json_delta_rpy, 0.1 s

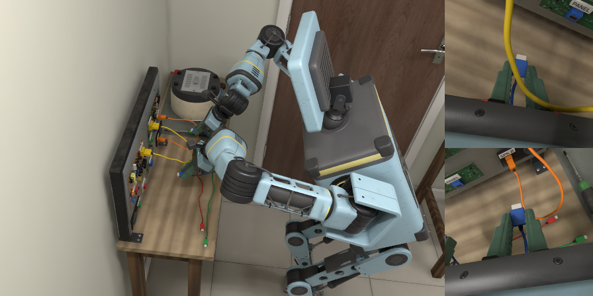R 569 -171 179, 61 -12 -78, -21 -98 -1, 18. L 592 -8 112, 61 10 -79, 17 -99 1, 18. Base. Camera 446 1060 1248, 2 -73 -68, -99 -8 7

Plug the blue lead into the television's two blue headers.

{"right": {"position": {"x": 14.4, "y": 2.9, "z": 3.5}, "rotation": {"roll": -0.4, "pitch": -0.2, "yaw": 3.4}, "grip": 0.00}, "left": {"position": {"x": 9.8, "y": -11.9, "z": -2.4}, "rotation": {"roll": -0.1, "pitch": 0.0, "yaw": -2.9}, "grip": 0.00}}
